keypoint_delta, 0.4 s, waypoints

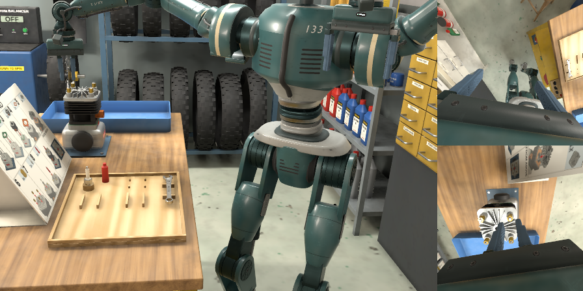R -488 350 1497, 0 100 0, -96 0 -30, 24. L 284 178 915, 0 100 0, -86 0 51, 110. Base. Camera 617, 1 36 93, 100 -3 0

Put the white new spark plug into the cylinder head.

R519502455493501511506500486 L500500500 B500500500
